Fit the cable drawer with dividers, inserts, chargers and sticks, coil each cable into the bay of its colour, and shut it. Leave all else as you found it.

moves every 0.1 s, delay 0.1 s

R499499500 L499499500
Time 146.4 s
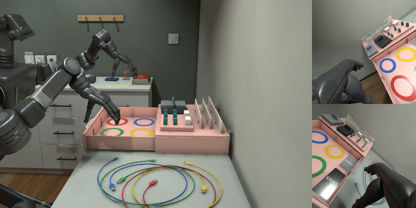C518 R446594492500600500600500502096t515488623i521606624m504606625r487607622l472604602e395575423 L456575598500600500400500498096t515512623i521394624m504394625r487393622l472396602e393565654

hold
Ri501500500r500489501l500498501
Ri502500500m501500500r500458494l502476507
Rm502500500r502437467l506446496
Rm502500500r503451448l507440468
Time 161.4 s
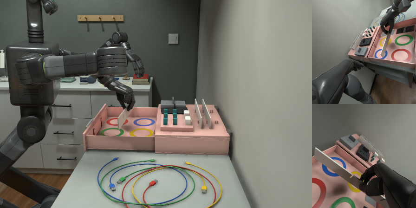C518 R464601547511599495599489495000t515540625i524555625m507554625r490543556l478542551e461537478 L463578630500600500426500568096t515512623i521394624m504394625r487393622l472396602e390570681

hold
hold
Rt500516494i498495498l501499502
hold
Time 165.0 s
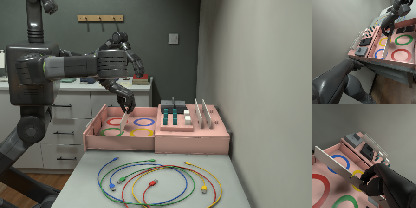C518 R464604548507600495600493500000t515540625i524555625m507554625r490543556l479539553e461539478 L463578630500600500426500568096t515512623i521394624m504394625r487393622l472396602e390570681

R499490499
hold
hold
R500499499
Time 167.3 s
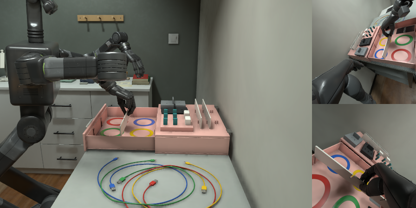C518 R464606548507600498600493499000t515540625i524555625m507554625r490543556l479539553e461541477 L463578630500600500426500568096t515512623i521394624m504394625r487393622l472396602e390570681

hold
hold
R499498500
R499493500
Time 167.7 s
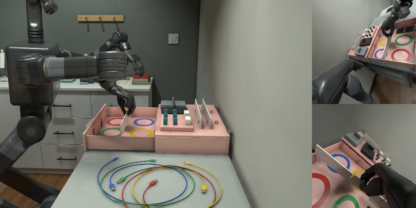C518 R464606548507600495600493500000t515540625i524555625m507554625r490543556l479539553e461540478 L463578630500600500426500568096t515512623i521394624m504394625r487393622l472396602e390570681

R499488499
R500484499
R500485498
R499490498
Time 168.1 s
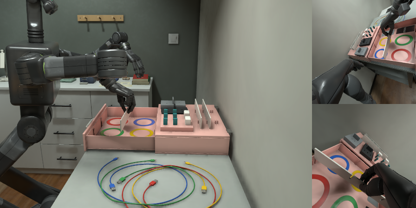C518 R464602548507600495600493500000t515540625i524555625m507554625r490543556l479539553e460537477 L463578630500600500426500568096t515512623i521394624m504394625r487393622l472396602e390570681

R499495499
hold
hold
R499499499
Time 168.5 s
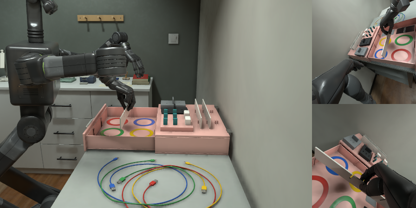C518 R464601548507600495600493500000t515540625i524555625m507554625r490543556l479539553e460537477 L463578630500600500426500568096t515512623i521394624m504394625r487393622l472396602e390570681

hold
hold
R499499498
hold
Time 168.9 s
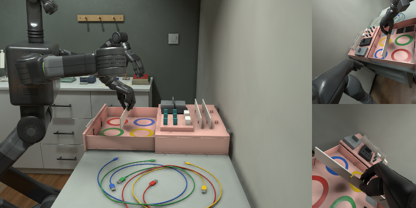C518 R464601548507600495600493500000t515540625i524555625m507554625r490543556l479539553e460537477 L463578630500600500426500568096t515512623i521394624m504394625r487393622l472396602e390570681

hold
hold
R499500499501500500500
R499502498503501500500
R499504497
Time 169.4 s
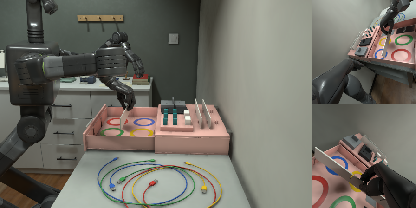C518 R464601547507600496600493500000t515540625i524555625m507554625r490543556l479539553e460537476 L463578630500600500426500568096t515512623i521394624m504394625r487393622l472396602e390570681

R499505497502500500500
R499505498
R499505500
R499504502
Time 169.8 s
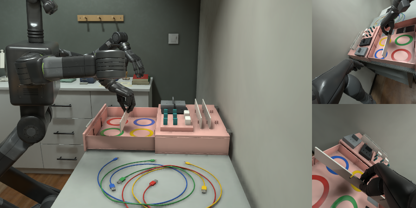C518 R464603547507600498600493499000t515540625i524555625m507554625r490543556l479539553e460539475 L463578630500600500426500568096t515512623i521394624m504394625r487393622l472396602e390570681

R500504503
R500504501
R499505500
R499505499
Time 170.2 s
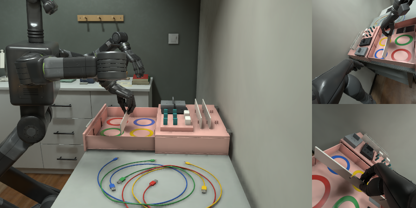C518 R464606548507600498600493499000t515540625i524555625m507554625r490543556l479539553e460540476 L463578630500600500426500568096t515512623i521394624m504394625r487393622l472396602e390570681

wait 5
R499498500
hold
hold
R499499500
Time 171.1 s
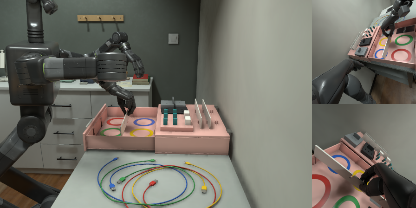C518 R464606548507600499600493499000t515540625i524555625m507554625r490543556l479539553e461541476 L463578630500600500426500568096t515512623i521394624m504394625r487393622l472396602e390570681

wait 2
R499499500499500500500
R499499501496500500500
R499498501495501500500
hold
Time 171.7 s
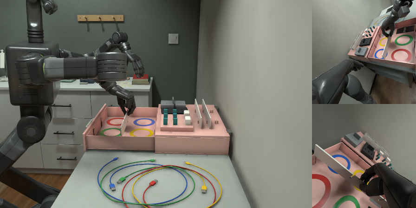C518 R464606548507600497600493500000t515540625i524555625m507554625r490543556l479539553e461541477 L463578630500600500426500568096t515512623i521394624m504394625r487393622l472396602e390570681

hold
R499499500
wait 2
R499495500
R499490500
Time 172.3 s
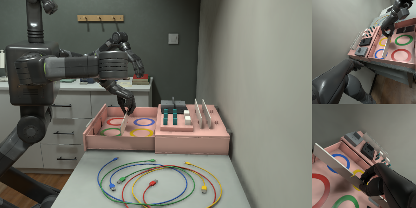C518 R464606548507600494600493499000t515540625i524555625m507554625r490543556l479539553e461540479 L463578630500600500426500568096t515512623i521394624m504394625r487393622l472396602e390570681

R499485500
R500485499
R500489499501501500500
hold
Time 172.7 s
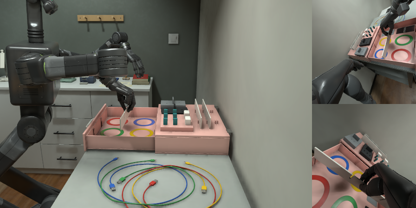C518 R464602548507600494600493499000t515540625i524555625m507554625r490543556l479539553e461538479 L463578630500600500426500568096t515512623i521394624m504394625r487393622l472396602e390570681

R499498498500500500500
hold
hold
hold
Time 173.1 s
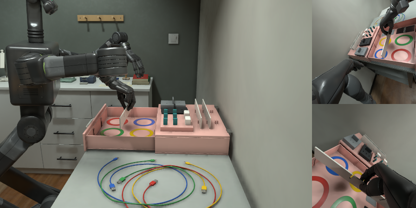C518 R464601548507600494600493499000t515540625i524555625m507554625r490543556l479539553e461537478 L463578630500600500426500568096t515512623i521394624m504394625r487393622l472396602e390570681

hold
R500499499
hold
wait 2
R499500498501500500500
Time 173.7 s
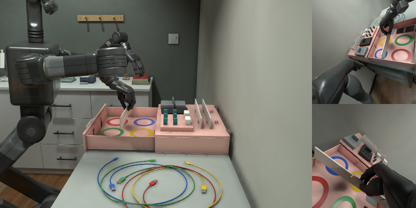C518 R464601548507600494600493499000t515540625i524555625m507554625r490543556l479539553e461537478 L463578630500600500426500568096t515512623i521394624m504394625r487393622l472396602e390570681

R498501496502500500500
R498502494503499500500
R498503495503499500500
R498504497
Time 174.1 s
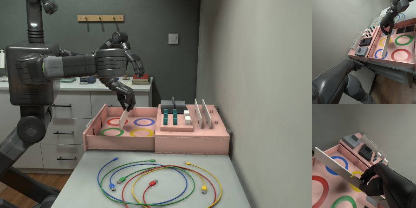C518 R464602547507600497600493499000t515540625i524555625m507554625r490543556l479539553e460538476 L463578630500600500426500568096t515512623i521394624m504394625r487393622l472396602e390570681

R499505499
R500505500
R500505501
R499505501
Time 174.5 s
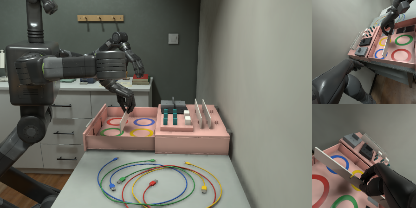C518 R464604547507600498600493499000t515540625i524555625m507554625r490543556l479539553e460539475 L463578630500600500426500568096t515512623i521394624m504394625r487393622l472396602e390570681

R499505500
R499505499
R499503499
hold
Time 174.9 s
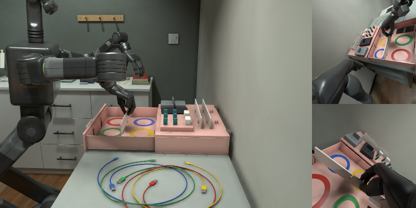C518 R464606547507600498600493499000t515540625i524555625m507554625r490543556l479539553e460541476 L463578630500600500426500568096t515512623i521394624m504394625r487393622l472396602e390570681

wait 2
R499500499
R499502499
R499505499501500500500
R499505500
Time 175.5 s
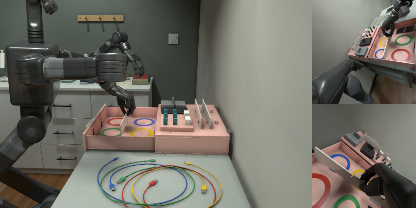C518 R464607547507600498600493499000t515540625i524555625m507554625r490543556l479539553e461542476 L463578630500600500426500568096t515512623i521394624m504394625r487393622l472396602e390570681

R499505499501500500500
R499505499501500500500
R499506499502500500500
R500505499
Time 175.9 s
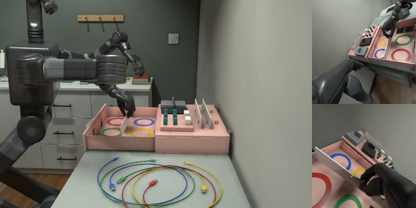C518 R464610547507600499600493499000t515540625i524555625m507554625r490543556l479539553e461543476 L463578630500600500426500568096t515512623i521394624m504394625r487393622l472396602e390570681

R500505498
R500505499
R499505499
R499505500
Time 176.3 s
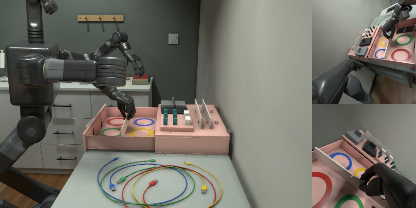C518 R464612547507600500600493499000t515540625i524555625m507554625r490543556l479539553e460545475 L463578630500600500426500568096t515512623i521394624m504394625r487393622l472396602e390570681

R499505499
R499506499
R499506499
R499505499
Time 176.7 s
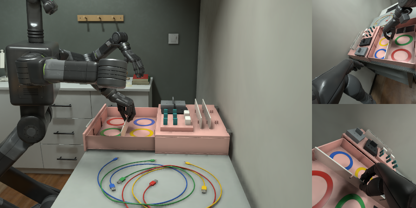C518 R464615547506600500600494499000t515540625i524555625m507554625r490543556l479539553e461547476 L463578630500600500426500568096t515512623i521394624m504394625r487393622l472396602e390570681

R499504499
R499505499
R499506500
R500505500
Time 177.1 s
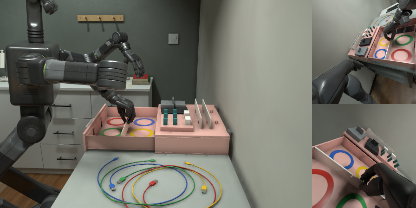C518 R464617547507600500600493499000t515540625i524555625m507554625r490543556l479539553e461548476 L463578630500600500426500568096t515512623i521394624m504394625r487393622l472396602e390570681

R500503499
hold
hold
R499499499t500510497i499497499m500496498l500499501
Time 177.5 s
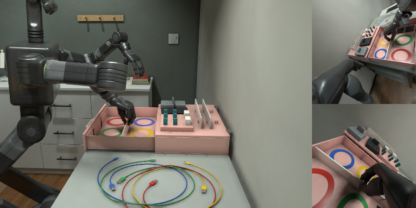C518 R464618547507600500600493499000t515540625i524555625m507554625r490543556l479539553e461549476 L463578630500600500426500568096t515512623i521394624m504394625r487393622l472396602e390570681

Rt500502500i500499500m500499500l500500501
R500498500t500499500i500501500m500501500l500501500
Rt500499500i500501500m500501500l500501500
Rt500498500i500502500m500502500
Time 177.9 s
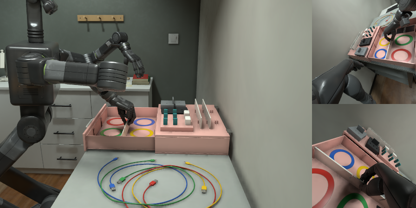C518 R464618548506600500600494499002t515538625i524556625m507555625r490543556l478540553e461549476 L463578630500600500426500568096t515512623i521394624m504394625r487393622l472396602e390570681

R499499499t500498500i500503500m500503500
Rt500492499i500507500m500507500r500498502l501500501
Rt500493499i500505500m500505500r500498504l501499504
Rr500497504
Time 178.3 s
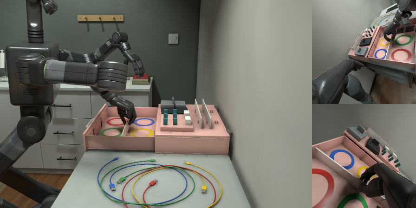C518 R464618548506600500600494499012t515534625i524561625m507561625r490542557l478540554e461549476 L463578630500600500426500568096t515512623i521394624m504394625r487393622l472396602e390570681

Rm499501500r500499505l500500504
Rr500500504l500500502
Rr500501503l500500502
Rr500500502
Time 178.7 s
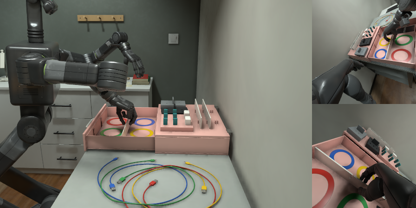C518 R464618548506600500600494499017t515530624i524563625m506562625r490540563l478539558e461549476 L463578630500600500426500568096t515512623i521394624m504394625r487393622l472396602e390570681

R499496499t500502500i499499500m500499500r500500502e501494500
R499491499t501507498i499496499m500497499r500500501l501501499
R499480499t500502500i500499500m500499500r500500501l501500500
R500467499t500499500
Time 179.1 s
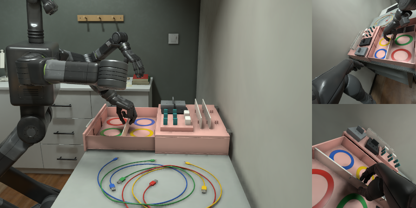C518 R464617547506600500600494499013t515533624i523561625m506561625r490540565l478539559e461547476 L463578630500600500426500568096t515512623i521394624m504394625r487393622l472396602e390571681

R506457498m500501501
R516453497
R529460496t500499501
R543472494500501499500
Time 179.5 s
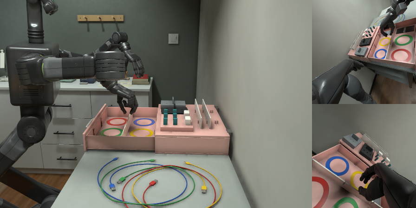C518 R466602547507600500600493499014t515532624i524561625m506562625r490540566l479539559e459538473 L463578630500600500426500568096t515512623i521394624m504394625r487393622l472396602e390570681

R551485492
R555492492500501499500
R556494492500501499500
R555495492
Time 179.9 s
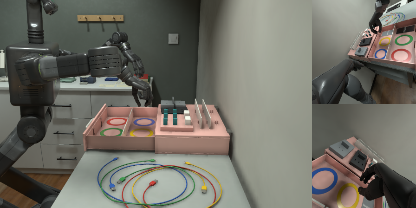C518 R488594544507600500600493498015t515531625i524561625m506562626r490540566l479539559e456535466 L463578630500600500426500568096t515512623i521394624m504394625r487393622l472396602e390571681

R554495492500501498500
R555495492e502501504
R555495492500501498500e504501509
R555495492e505500512
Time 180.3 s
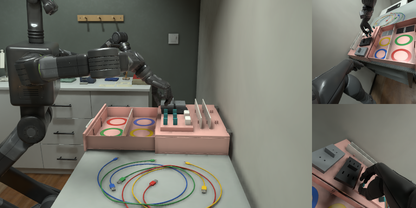C518 R507593542508600500600492497015t515531625i524561625m506562626r490540566l479539559e456536466 L463578630500600500426500568096t515512623i521394624m504394625r487393622l472396602e390570681

R555495493500501498500
R555495493
R553497494500501498500
R548499494
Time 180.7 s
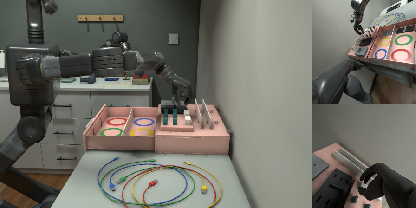C518 R532591538509600499599491496015t515531625i524561625m506562626r490540566l479539559e459537474 L463578630500600500426500568096t515512623i521394624m504394625r487393622l472396602e390570681

R536504495
R519509497
R505510499
R500505500
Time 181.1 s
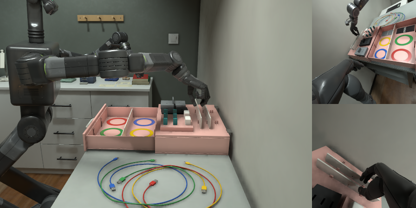C518 R545592536510600499599490495015t515531625i524561625m506562626r490540566l479539559e461539479 L463578630500600500426500568096t515512623i521394624m504394625r487393622l472396602e390570681

hold
hold
hold
hold
R499503500
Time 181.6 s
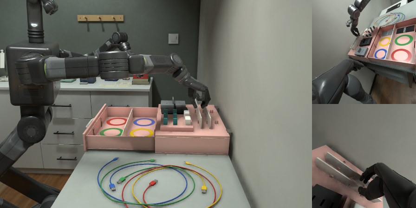C518 R545594536510599499599489495015t515531625i524561625m506562626r490540566l479539559e461540479 L463578630500600500426500568096t515512623i521394624m504394625r487393622l472396602e390570681

R498506500
R499511500500500499500
R499513500
R499513499
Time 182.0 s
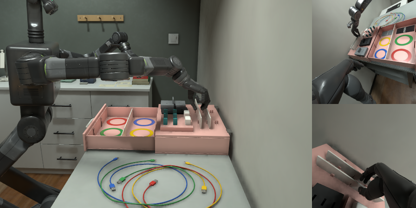C518 R545598537511599499599489495015t515531625i524561625m506562626r490540566l479539559e462542480 L463578630500600500426500568096t515512623i521394624m504394625r487393622l472396602e390570681

R499509499
R499504499
hold
hold
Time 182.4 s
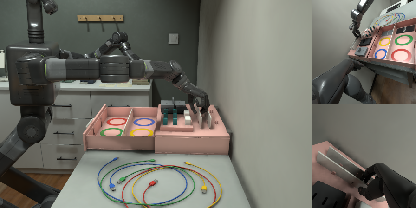C518 R545601537511599499599489495015t515531625i524561625m506562626r490540566l479539559e462543480 L463578630500600500426500568096t515512623i521394624m504394625r487393622l472396602e390570681

hold
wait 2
R499498500
hold
hold
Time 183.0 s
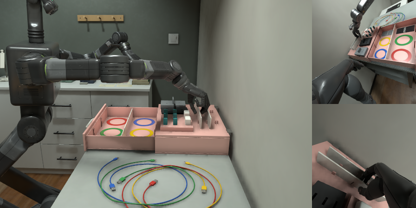C518 R545601537511599499599489495015t515531625i524561625m506562626r490540566l479539559e462543480 L463578630500600500426500568096t515512623i521394624m504394625r487393622l472396602e390570681

hold
Rt500504500i500497500m500497500
Rt500506500i500495500m500495500
Rt500506500i500495500m500495500
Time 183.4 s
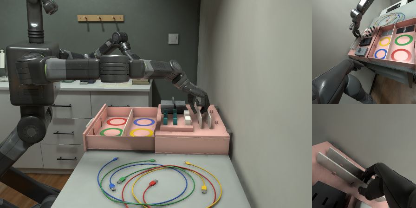C518 R545600537511599499599489495011t515533625i524560625m506560626r490540566l479539559e462543480 L463578630500600500426500568096t515512623i521394624m504394625r487393622l472396602e390570681

Rt500506500i500495500m500494500
Rt500506500i500495500m500494500
Rt500504500i500494500m500495500
Rt501507497i499497499m500497498
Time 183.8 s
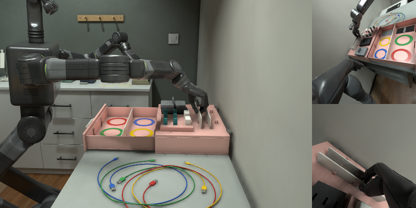C518 R545600537511599499599489495001t515538625i524555626m506555626r490540566l479539559e462543480 L463578630500600500426500568096t515512623i521394624m504394625r487393622l472396602e390570681

Rt501514494i498495497m500495496r500500497l500500498
Rt502519492i498494496m499494495
Rt502517493m499493496r500500497l501500497
Rt502516494i498492497m499492496r500500497
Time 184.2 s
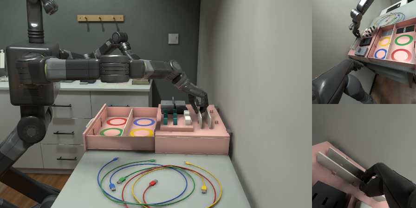C518 R545601537511599499599489495000t515540624i524554625m506554625r490540563l479539558e462543480 L463578630500600500426500568096t515512623i521394624m504394625r487393622l472396602e390570681

Rl501501497
Rr500500497
hold
R499498499r500501497l500500498
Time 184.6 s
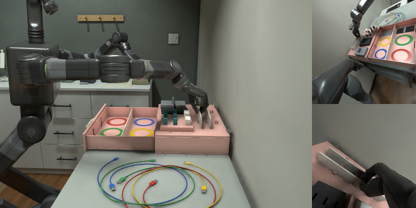C518 R545601537511599499599489495000t515540624i523554625m506554625r490540560l479540554e462543480 L463578630500600500426500568096t515512623i521394624m504394625r487393622l472396602e390570681

R499493499
R499485499
R498472500r500501498l500501499
R494462501501502500500
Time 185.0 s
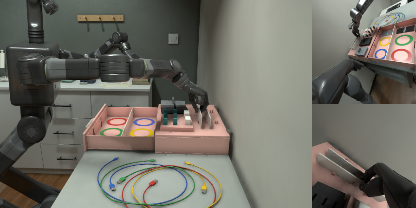C518 R545598537511599499599489495000t515540624i523554625m506554625r490541558l479540553e462542480 L463578630500600500426500568096t515512623i521394624m504394625r487393622l472396602e390570681

R483463504501507500500
R470472507500514500500r499501499l500501499
R459486510500521500500
R453495512500526500500
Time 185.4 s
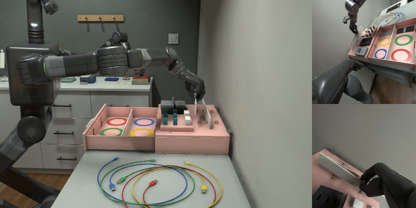C518 R539586538511599499598489486000t515540624i523554625m506554625r490542556l478541552e461535479 L463578630500600500426500568096t515512623i521394624m504394625r487393622l472396602e390570681

R448502513501528500500
R445504513501529500500
R444504513500529500500e504495528
R444504514500529500500e502485533
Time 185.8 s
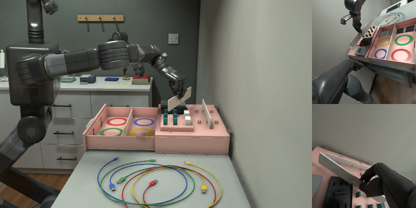C518 R517585544511599496585489448000t515540624i523554625m506554625r490542556l478542551e462532487 L463578630500600500426500568096t515512623i521394624m504394625r487393622l472396602e390570681

R444505514500529500500e498478538
R444504514500529500500e495474539
R444505513500529500500e492473541
R443505513501530501500e489473542
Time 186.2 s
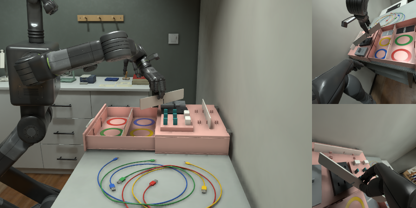C518 R496587550510599492558488420000t515540624i523554625m506554625r490542556l478542551e460522501 L463578630500600500426500568096t515512623i521394624m504394625r487393622l472396602e390570681

R444504513501530501500e487476540
R445504513501530501500e489485535
R448505512500529500500e489489533
R453507511501528500500e492495527
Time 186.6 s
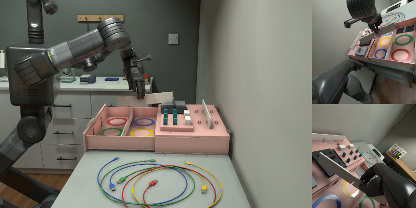C518 R477589555507599491527489404000t515540624i523554625m506554625r490542556l478542551e457516512 L463578630500600500426500568096t515512623i521394624m504394625r487393622l472396602e390571681

R462509509501523500500e495500520
R471511506501516501500
R481518504501508501500
R488523502
